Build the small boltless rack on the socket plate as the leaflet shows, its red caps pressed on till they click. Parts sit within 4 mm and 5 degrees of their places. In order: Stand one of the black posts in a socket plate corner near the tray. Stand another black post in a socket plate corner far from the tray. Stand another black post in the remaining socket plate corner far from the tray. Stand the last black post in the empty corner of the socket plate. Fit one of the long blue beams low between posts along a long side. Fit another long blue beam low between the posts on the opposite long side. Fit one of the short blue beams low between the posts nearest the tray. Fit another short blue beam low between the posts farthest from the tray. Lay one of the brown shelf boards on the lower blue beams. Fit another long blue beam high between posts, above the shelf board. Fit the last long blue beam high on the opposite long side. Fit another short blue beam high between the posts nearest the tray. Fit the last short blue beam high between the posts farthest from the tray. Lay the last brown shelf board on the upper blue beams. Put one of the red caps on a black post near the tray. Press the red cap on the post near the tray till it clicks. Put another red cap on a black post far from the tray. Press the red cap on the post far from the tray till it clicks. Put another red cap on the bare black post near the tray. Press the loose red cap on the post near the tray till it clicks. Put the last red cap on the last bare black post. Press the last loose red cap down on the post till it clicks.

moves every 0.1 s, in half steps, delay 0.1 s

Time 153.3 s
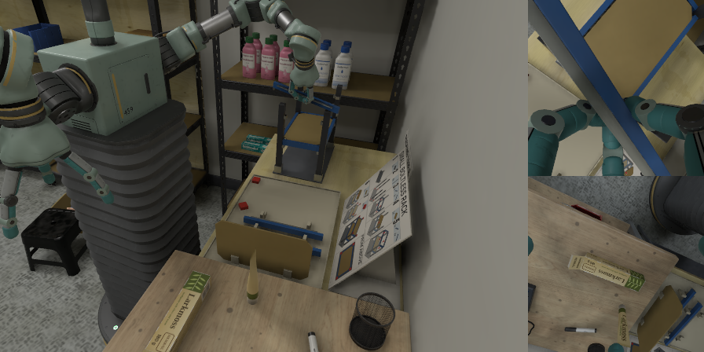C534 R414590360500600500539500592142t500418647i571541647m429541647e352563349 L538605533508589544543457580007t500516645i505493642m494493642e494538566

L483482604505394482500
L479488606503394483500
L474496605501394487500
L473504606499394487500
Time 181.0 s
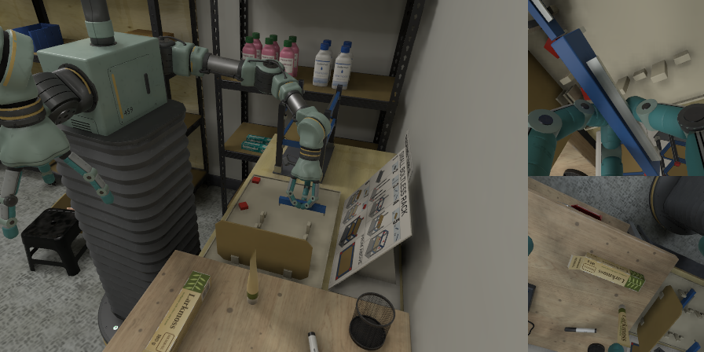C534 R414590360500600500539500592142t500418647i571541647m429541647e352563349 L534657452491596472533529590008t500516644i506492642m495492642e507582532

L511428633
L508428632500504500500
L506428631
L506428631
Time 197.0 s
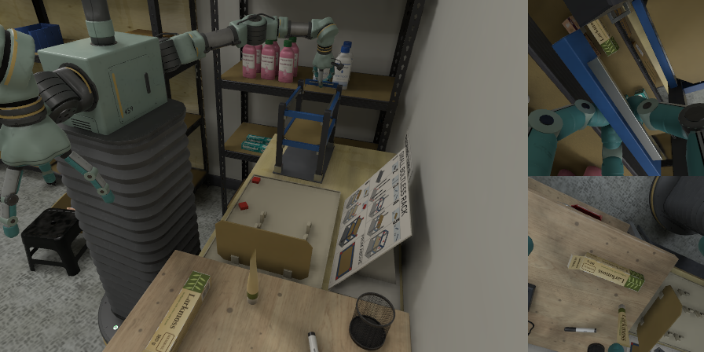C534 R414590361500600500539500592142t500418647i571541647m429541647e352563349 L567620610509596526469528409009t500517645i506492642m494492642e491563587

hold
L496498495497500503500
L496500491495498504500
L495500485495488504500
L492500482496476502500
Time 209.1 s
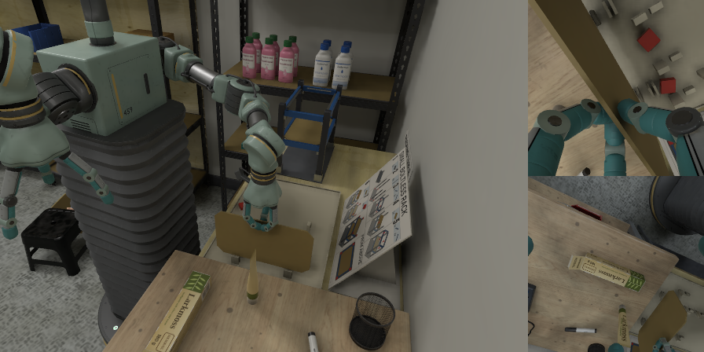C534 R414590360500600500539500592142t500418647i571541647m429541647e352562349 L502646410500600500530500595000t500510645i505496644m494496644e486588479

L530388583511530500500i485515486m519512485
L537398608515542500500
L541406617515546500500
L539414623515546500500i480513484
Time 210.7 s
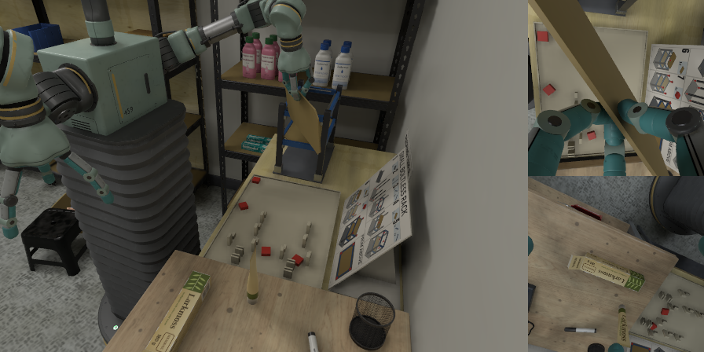C534 R414590360500600500539500592142t500418647i571541647m429541647e352563349 L530588497524596511594474520000t500510645i505495644m495495643e497540558

L533446643498542490500
L533450643497540488500
L532454646496540486500
L532462647496538486500
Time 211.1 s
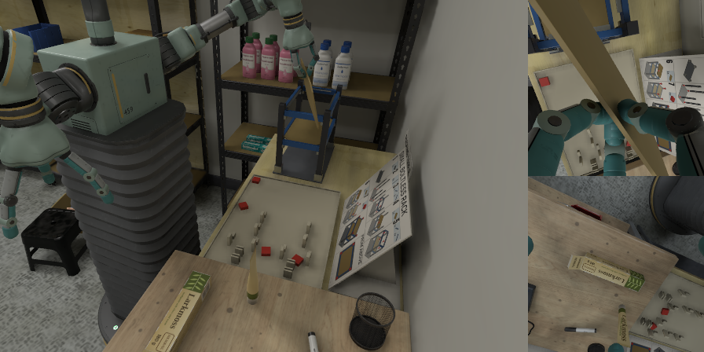C534 R414590360500600500539500592142t500418647i571541647m429541647e352563349 L536580519531595504595469500000t500510645i505495644m495495643e490540577

L533470649494538487500
L533482649495536489500
L534496647495534489500
L534516640496528491500
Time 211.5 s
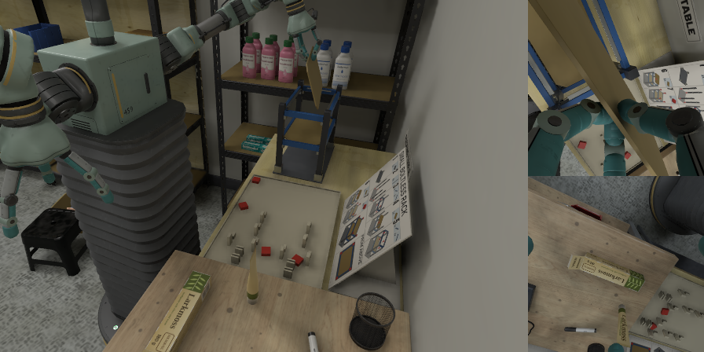C534 R414590360500600500539500592142t500418647i571541647m429541647e352563349 L543576548538592491589461477000t500510645i505495644m495495643e476550601

L533534630497518493500
L526546602500510496500
L518546571
L507528536
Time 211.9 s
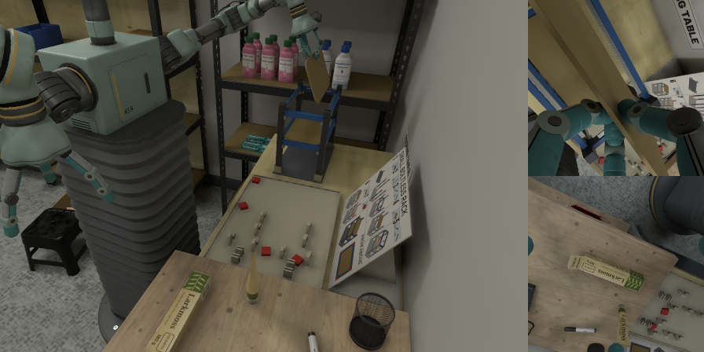C534 R414590361500600500539500592142t500418647i571541647m429541647e352563349 L548582567540591486586458470000t500510645i505495644m495495643e471557608

L502512514
hold
hold
hold
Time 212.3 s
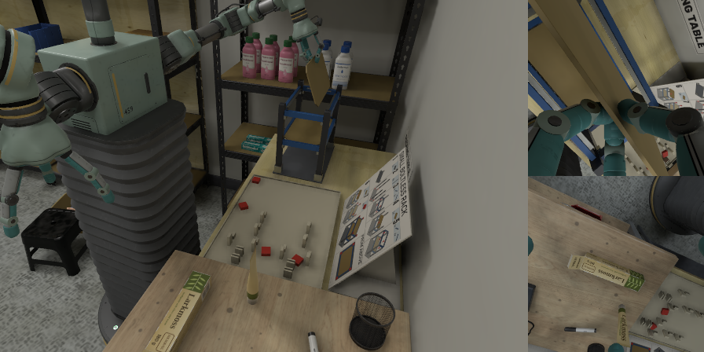C534 R414590360500600500539500592142t500418647i571541647m429541647e352563349 L549585570540591486586458470000t500510645i505495644m495495643e469560610

hold
hold
L497494499499500498500
L497494497
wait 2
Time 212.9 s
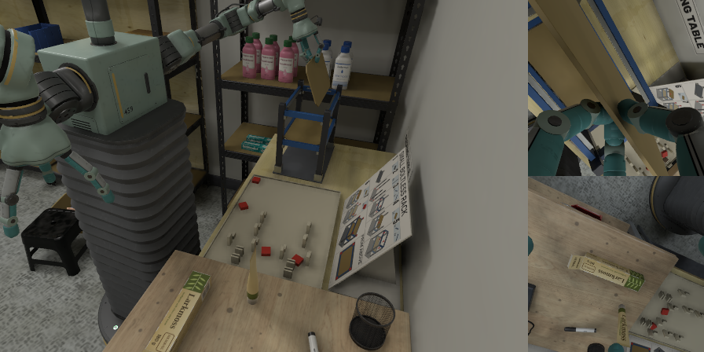C534 R414590361500600500539500592142t500418647i571541647m429541647e352563349 L549585569540590486585457470000t500510645i505495644m495495643e469560610

hold
L515508494499498498500
L529520487498498495500
L531528486498498495500
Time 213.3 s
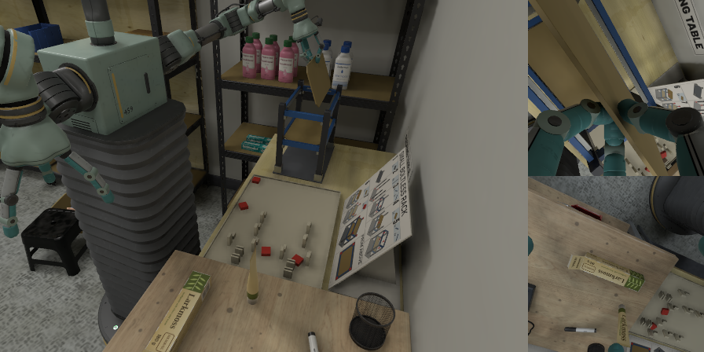C534 R414590361500600500539500592142t500418647i571541647m429541647e352563349 L552587568541590486585456471000t500510645i505495644m495495643e471560609

L518528492497500493500
L502524499496500491500
L487524506494500485500
L474522510491500475500
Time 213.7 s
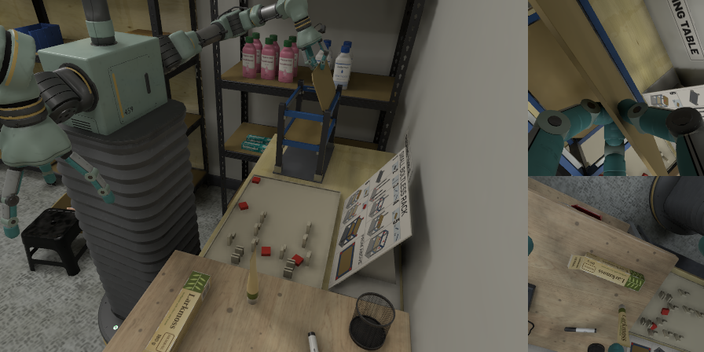C534 R414590360500600500539500592142t500418647i571541647m429541647e352563349 L554592567546587484583451472000t500510645i505495644m495495643e469564610

L462524513490500472500
L458526514494500481500
L457528512498500496500
L464534512502502505500
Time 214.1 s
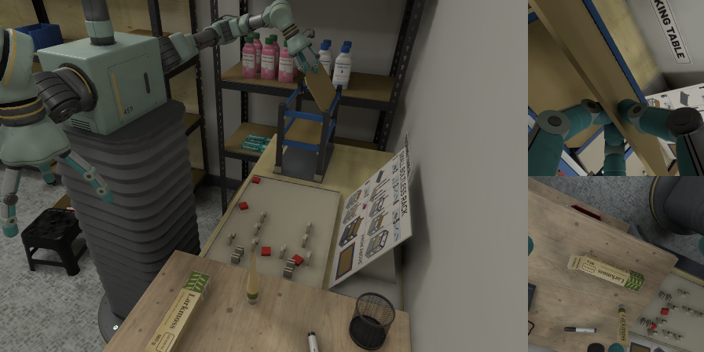C534 R413590361500600500539500592142t500418647i571541647m429541647e352563349 L548597570556580481576441474000t500510645i505495644m495495643e459572618

L467538510t500485491i485510488m514510489
L475536509t500495498i495504497m505504497
L481530506t500501500i501500500m500501500
L485526505t500503501i502500500m498500500
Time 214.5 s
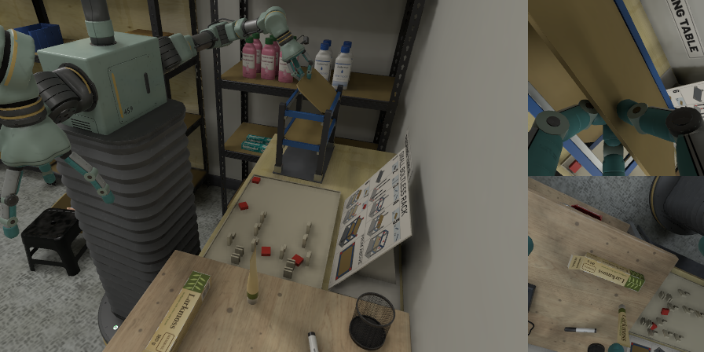C534 R414590360500600500539500592142t500418647i571541647m429541647e352563349 L543603571554582481577442473003t500510645i506493645m494493645e455575620

L485526505t500504500i502500499m497500499
L483528505t500504500i503500499m497500499
L481532506t500509500i510497501m490497501
L481534506t500510501i513496502m487496502
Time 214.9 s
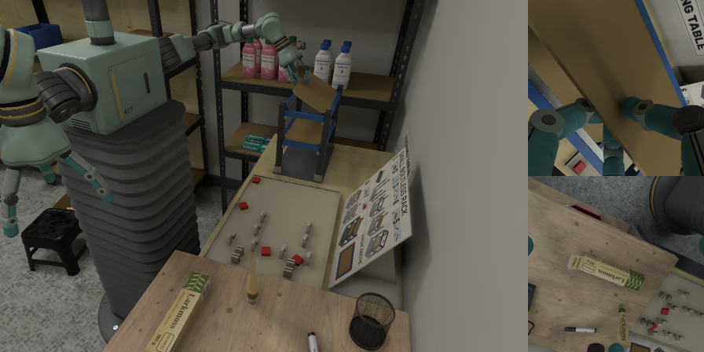C534 R414590361500600500539500592142t500418647i571541647m429541647e352563349 L541609572554582481577443473012t500516646i510492645m490492644e452577621

L479534507t500507501i513496502m487496502
L478534505t500502500i510497501m490497501e479518507
L479532507i507498500m493498501e481520506
L479524507t500499500i504499500m496499501
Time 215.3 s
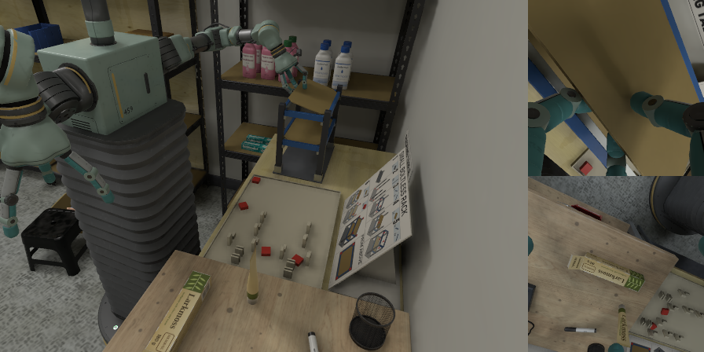C534 R414590360500600500539500592142t500418647i571541647m429541647e352563349 L538615573554582481578443473033t500522646i523488646m477488646e449579622

L481514506i501500500m499500501
L480506504i499501501m501501501
L480502504i497501501m505502500
L481498506i496502500m506502499
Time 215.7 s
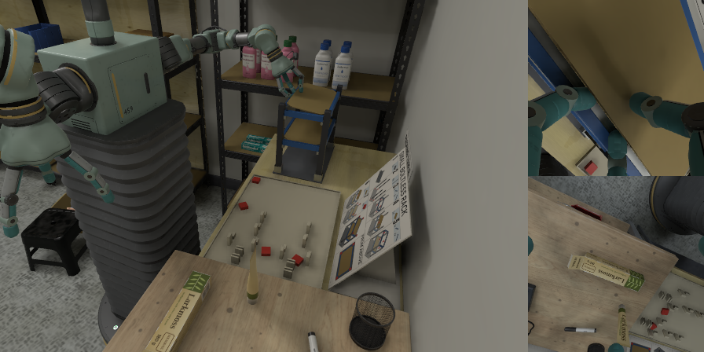C534 R414590361500600500539500592142t500418647i571541647m429541647e352563349 L534618574554582481577443473034t500522646i524488647m476488647e445583624

L481498506i496501500m506501499
L481496506i496500500
L479488507
L478470510m500501500
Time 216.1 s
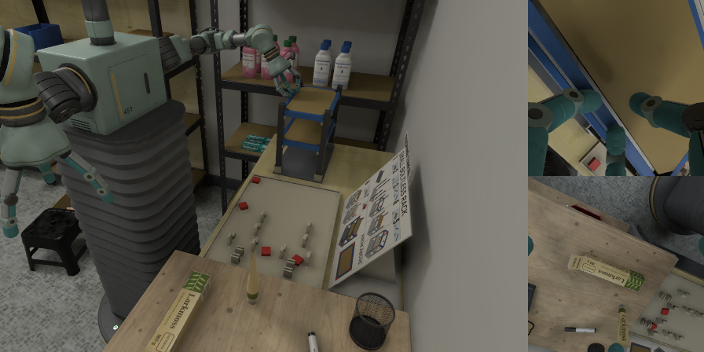C534 R414590360500600500539500592142t500418647i571541647m429541647e352563349 L531618575554582481577443473028t500522646i520489647m482489646e442584624

L477454508m499500500
L483460505
hold
hold
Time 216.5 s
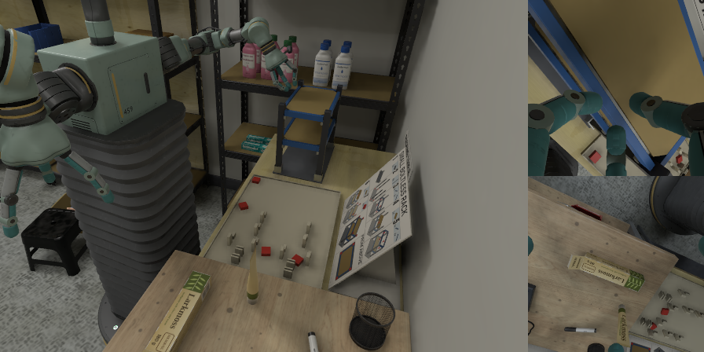C534 R414590360500600500539500592142t500418647i571541647m429541647e352563349 L528612576554582481577443473028t500522646i519489647m481489646e441584625

hold
hold
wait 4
L487474499t500508500i507496499m493496500
L473450494
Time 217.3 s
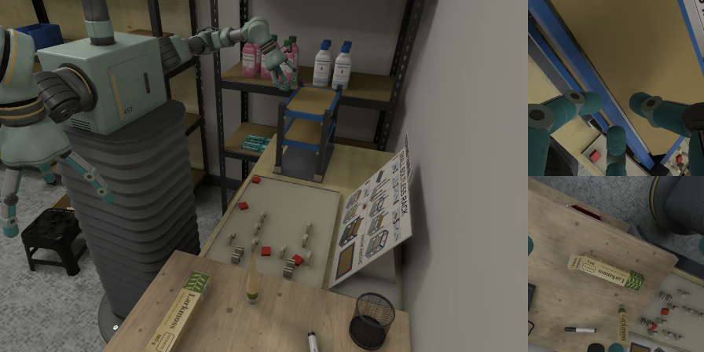C534 R414590360500600500539500592142t500418647i571541647m429541647e352563349 L528611576554582481578443473030t500523646i520488647m480488646e441584625

L448434471502506504500i506497500
L428440442501516508500e521488493
L422472412506538519500e539478489
L425508395510560528500
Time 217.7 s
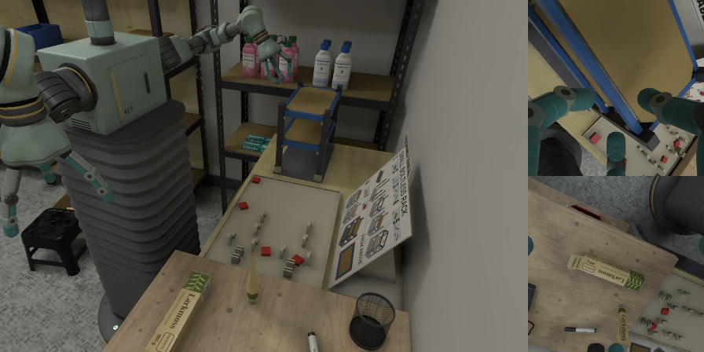C534 R414590361500600500539500592142t500418647i571541647m429541647e352562349 L517601568549584478577446465043t500530646i526485647m474485646e443582624

L434548389515572535500
L443570392518576536500
L451588399518572531500
L456600406518566527500
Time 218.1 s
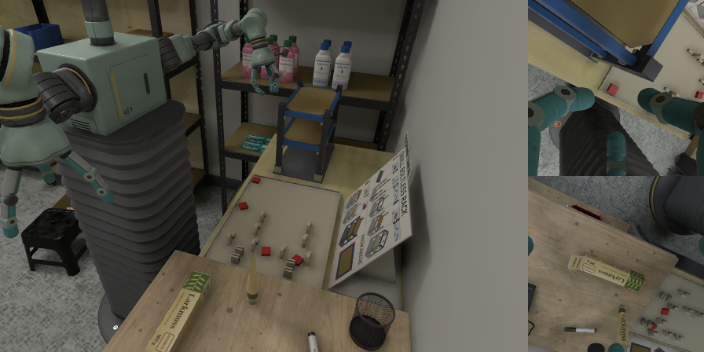C534 R414590360500600500539500592142t500418647i571541647m429541647e352563349 L506613548518595473562468428044t500530646i526485647m474485646e456575619

L459608413518558521500
L464616420518552516500e594476436
L469622431517544510500e592486431
L474626437518536505500e591502425
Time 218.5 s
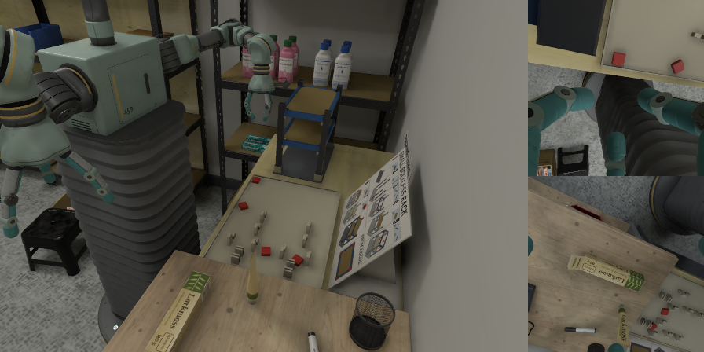C534 R414590360500600500539500592142t500418647i571541647m429541647e352563349 L500634533499598481537483409044t500530646i526485647m474485646e473570609

L478632446518528501500e588524417
L482636453518524496500e585538414
L486636464517518495500e572544416
L488628473515514494500
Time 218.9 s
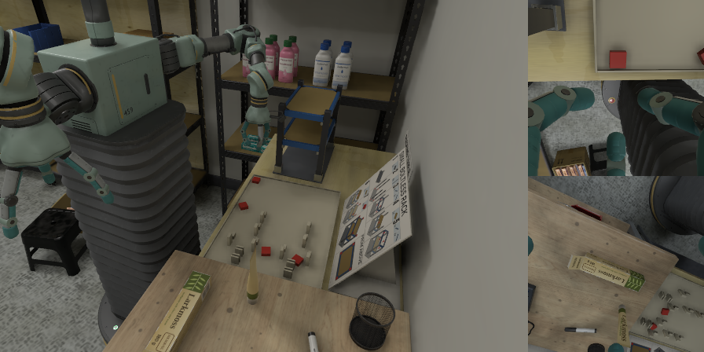C534 R414590360500600500539500592142t500418647i571541647m429541647e352563349 L496658524497600494521494402044t500530646i526485647m474485646e488576594

L491608484510510493500
L492582492508508494500
L497546499
L498520501
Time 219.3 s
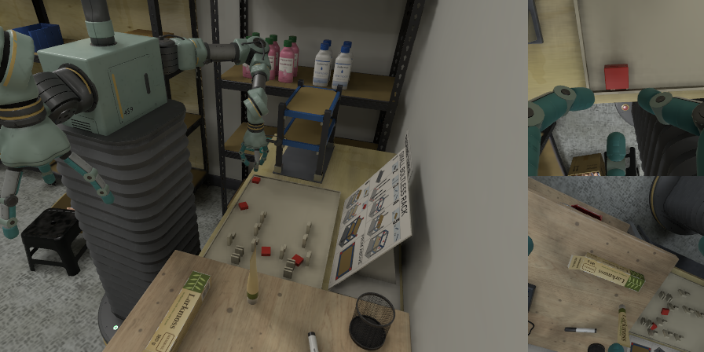C534 R414590360500600500539500592142t500418647i571541647m429541647e352563349 L495675522499600500516500401044t500530646i526485647m474485646e494584585

hold
hold
hold
L500516500
L499534498
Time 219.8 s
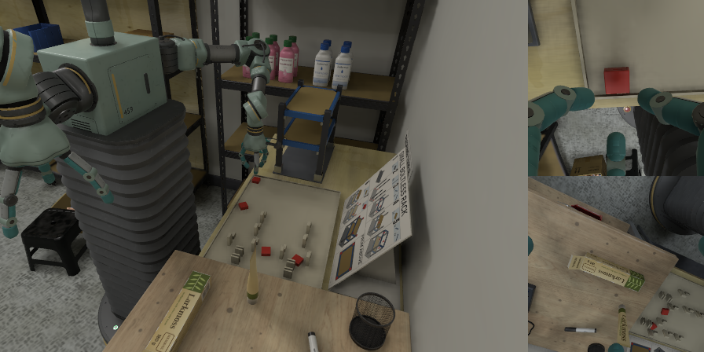C534 R414590360500600500539500592142t500418647i571541647m429541647e352563349 L495676522500600500516500401044t500530646i526485647m474485646e494584584

L499550498
L500550500
L498546501
L498542501
